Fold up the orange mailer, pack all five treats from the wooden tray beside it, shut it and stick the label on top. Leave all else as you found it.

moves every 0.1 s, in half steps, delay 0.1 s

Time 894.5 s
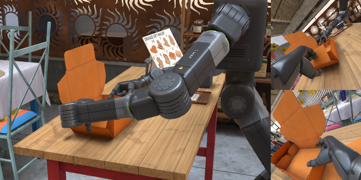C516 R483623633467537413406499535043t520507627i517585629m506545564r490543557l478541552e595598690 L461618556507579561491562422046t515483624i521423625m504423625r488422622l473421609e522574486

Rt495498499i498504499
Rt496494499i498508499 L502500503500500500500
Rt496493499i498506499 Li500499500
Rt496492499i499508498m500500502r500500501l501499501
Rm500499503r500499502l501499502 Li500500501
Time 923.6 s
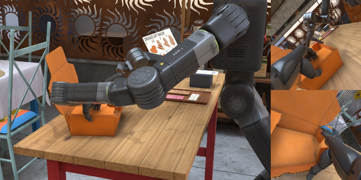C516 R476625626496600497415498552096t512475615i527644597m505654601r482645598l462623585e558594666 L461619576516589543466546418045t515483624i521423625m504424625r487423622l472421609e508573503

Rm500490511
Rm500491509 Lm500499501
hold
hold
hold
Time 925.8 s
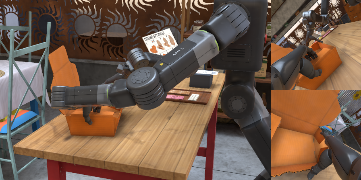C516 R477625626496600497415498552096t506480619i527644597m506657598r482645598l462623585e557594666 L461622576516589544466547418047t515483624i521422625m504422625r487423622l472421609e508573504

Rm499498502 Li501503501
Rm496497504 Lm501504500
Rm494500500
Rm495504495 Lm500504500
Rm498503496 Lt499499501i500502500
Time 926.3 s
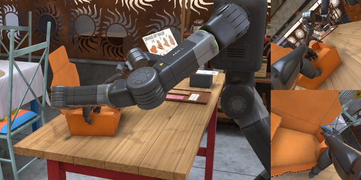C516 R477625626497600497415499552096t504482619i527644597m504655600r482645598l462623585e557594666 L461622576516588544466547418046t516483624i522423626m504422626r487423622l472421609e508573504

Rm500500499
Rm501497504 Li499502499m500504499
Rm501496505
L501508502t500499499
Lm500504499
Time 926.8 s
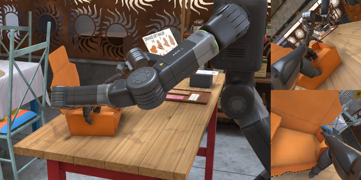C516 R477625626497600497415500552096t504482619i527644597m504654601r482645598l462623585e557594666 L461622576516589544466546418046t515484625i521423625m504423625r487423622l472421609e508573504

Rt496495497
Rt496492495 Lt499499500
Rt497490494
Rt499496498m501499501 Lm500505500
Rt500501500m501500500
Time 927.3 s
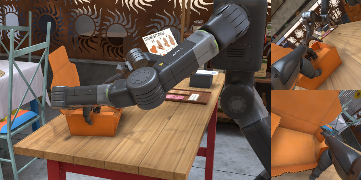C516 R476625626497600497415499552096t500474614i527644597m504654602r482645598l462623585e558594666 L461622576516589544466546418046t515484624i521423625m504423625r487423622l472421609e508573504

Rt500501501m501500499 Lt500498500
Rm501500499
Rm501500500
Rt500498499m500499501
Li500501501
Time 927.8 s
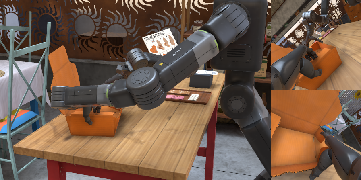C516 R477625626497600497415499552096t501478617i527644597m505654601r482645598l462623585e558594666 L461622576516589544466546418046t515484625i521423625m504423625r487423622l472421609e508573504

Rm499499502
Rm499498503 Lt499498499
Rm498497504
Rm499498503
R502498503501500502500 Lt499498500m500505499
R502496503503498508500m500499501 Li500501499
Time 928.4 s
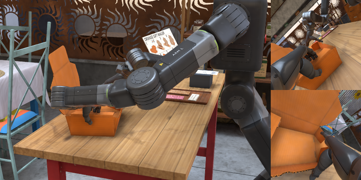C516 R476625626497600497415499552096t501477616i527644597m504653603r482645598l462623585e558594666 L461622576516588544466547418045t515483624i521423626m504423626r487423622l472421609e508573504

R502492506505494511500t499500500m501503496
R501490509507488512500t498502500m501504494
R501492512504484509500t498502500m501505494
R498496511503482508500t498502500m500504494
R497496512501480504500t499502501
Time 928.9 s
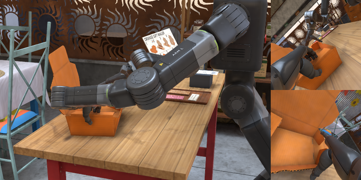C516 R476624628489599501411490544096t499479616i527644597m504654602r482645598l462623585e561594671 L461622576516589544466546418045t515483624i521423625m504423625r487423622l472421609e508573504

R497498517501478502500m500502498 Lt500497500
R498498521500476500500m500503496
R500500520499478498500m500502497
R501500514499486498500m500499501
R500500507499494498500m500497504
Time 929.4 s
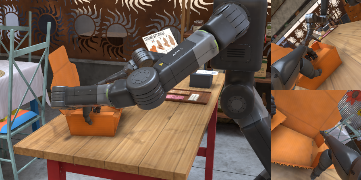C516 R476624631488599499404489527096t498480617i527644597m504656598r482645598l462623585e563592678 L461622576516589544466546418045t515483624i521423625m504423625r487423622l472421609e508573504

hold
Rt499501500m500498502
Rt497502500
Rt497506501 Li500501500
R502500506500498500500t496509502 Li500501501
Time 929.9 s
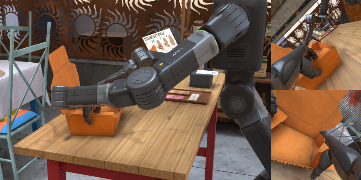C516 R476624632489599499404489526096t497481617i527644597m504653602r482645598l462623585e563592679 L461622576516589543466546418045t515483624i521423625m504423625r487423622l472421609e508573504

R501500512t495511502
R501502509499500496500t498505501
R498504501498504494500t499498499 Li500502500
R498504497498506494500t500490496 L503502500t499499500
R498504494498506494500t499487494 L503500500
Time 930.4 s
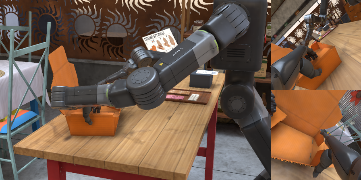C516 R476624633492600498404493527096t492485617i527644597m504653602r482645598l462623585e562592678 L461622576516589543466546418044t515482624i521423626m504423625r487423622l472421609e508573504

Rt499490495 L503498500
R502500499499502498500t502498500
Rt505504504 L503498500
Rt506505504m500499501
Rm500499502 Li500501499
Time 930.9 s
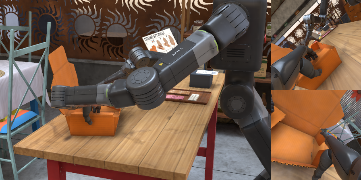C516 R475625632494600498405495530096t496479616i527644597m504654601r482645598l462623585e561592677 L461622576516589543466546418044t515483624i521424626m504424625r487423622l472421609e508573504

Rt502501501m501498503 Lm500503499
Rm501497503
Rm501499501 Lm500502500
R504490502m500500499 Li501501500
R507474503 L501500502
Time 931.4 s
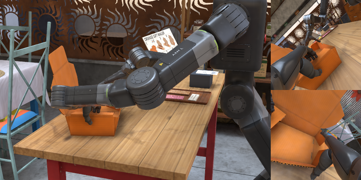C516 R475625632494600498405495529096t498481618i527644597m505652603r482645598l462623585e561592677 L461622576516589543466546418045t515483624i521424625m504424625r487423622l472421609e508573504

R508460504m499501499e490486510 L501502502m501502500
R507454507e488482511
R503452510e488482511 Lm500501499
R503450515e488482511 Li499500500
R502458513
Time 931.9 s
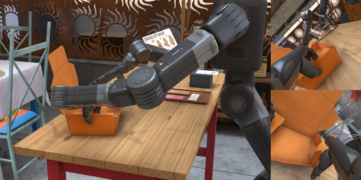C516 R476615633494600497405495529096t498481618i527644597m504653602r482645598l462623585e559588680 L461622576516589543466546418044t515483624i522423625m504424625r487423622l472421609e508573504

Lm500501500
R502492503
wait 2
Ri499498502m500499501 Lt499499500
Rt504502501i496490510m499477517r501491508l500499501 Li500501501
Rt510504503i492478519m499430522r502455523l504479515 Lt499500500i500502501m500502501
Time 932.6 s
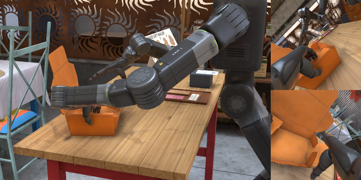C516 R476611634494600497405495529096t499481618i526642598m504652603r482645598l462623585e559587681 L461622576516589543466546418045t515483624i521423625m504423625r487423622l472421609e508573504

Rt510507504i490469522m501400489r506411506l512438514
Rt507507504m503419458r507410462l516421484
Rt506504503i496488507m502462456r505445451l512443460
Rt508501501i499492503l505478462
Rt505500500m500498493 Li500501499
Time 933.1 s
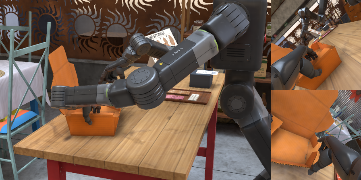C516 R476611634494600497405495529074t511488623i515611622m506544581r490540575l478540570e559587681 L461622576516589543466546418045t515483624i521423626m504424626r487423622l472421609e508573504

Rt502499500m500500495r500500494l500500495 Lm500501499
R498496504491498501500r500500498
R492496513477494502500r500500498
R488498521465488503500r500500498 Lm501501500
R485498523462486505500 Li500502500
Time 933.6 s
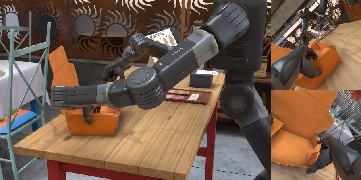C516 R475611635494599488404497527070t515487623i515601625m506543575r490540568l479539560e562588683 L461622576516589543466546418045t515483624i521423625m504423625r487423622l472421609e508573504

R485496521462486505500
R485496521461488504500
R485498521459488505500
R485498521460488507500 Lm500501500
R485500521460486507500
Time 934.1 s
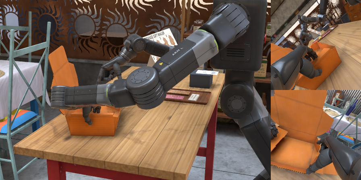C516 R471611639493589456401501516070t515487623i515601625m506543575r490540566l478539560e568588689 L461622576516589543466546418045t515483624i521423625m505423625r487423622l472421609e508573504

R484498522461486504500 Lt500499500m499500500
R486502518461488504500
R487504512459492505500
R488510507459496505500
R490514503459498505500
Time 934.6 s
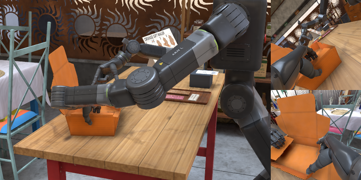C516 R467611642496569428400500506070t515487623i515601625m506543575r490540566l478539560e570590688 L461622576516589543466546418045t515483624i521423625m504423625r487423622l472421609e508573504

R492518499458498503500
R492520496460500502500 Lm500501500
R491522494464500501500
R496528491473500500500
R499526491483500500500
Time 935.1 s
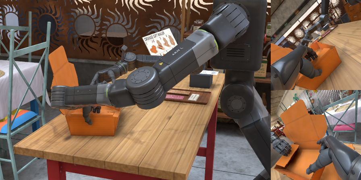C516 R464615640495542409400500505070t515487623i515601625m506543575r490540566l478539560e568595679 L461622576516589543466546418045t515483624i521423625m504423625r487423622l472421609e508573504

hold
hold
hold
Lm501501500
R502500503
R503504508
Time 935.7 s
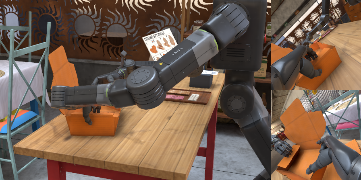C516 R464618639495537407400500505070t515487623i515601625m506543575r490540566l478539560e568596677 L461622576516589543466546418045t515483624i521423625m504423625r487423622l472421609e508573504

R507506512
R505510511 Lm500501500
R504512505
R502512499
R502512499
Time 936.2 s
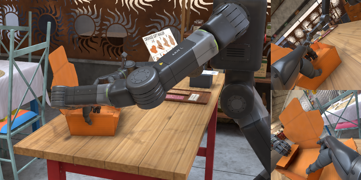C516 R464620641495537407400500505070t517487623i516601625m506543575r490540566l478539560e568596677 L461622576516589543466546418045t515483624i521423625m504423625r487423622l472421609e508573504

Rt496501500i499506498
R503506500t494501500
Rt492501500i499506498 Lt500499499
Ri500504498
Rt491502500
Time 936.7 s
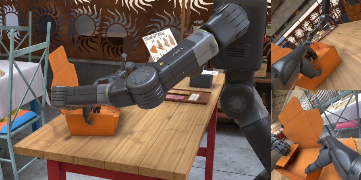C516 R464621641495537407400501505073t520487623i515606624m506543575r490540566l478539560e567596677 L461622576516589543466546418045t515483624i521423625m504423625r487423622l472421609e508573504

Rt490502500m501500499 Lt500499500
Rt489502500i500501500 L503500500
Rt489503500 L503502500497500500500
Rt488503500 L503506500496500501500m499501499
L503508500
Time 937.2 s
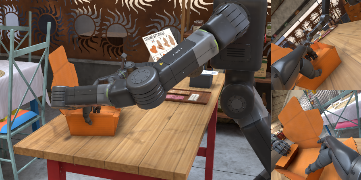C516 R464621641495537407400501506071t513488623i515605624m507543574r490540566l478539560e568596677 L461623576516589542466545417045t515483624i521423625m504423625r487423622l472421609e508573504

Rm500501501 L502510499t500499501m499501500
L502514499500500500500
Rt500499500i499500500 L502516499503500500500
Rt501499500 L502518499503500500500m500502500
Rt503499500 L502520499i500504501
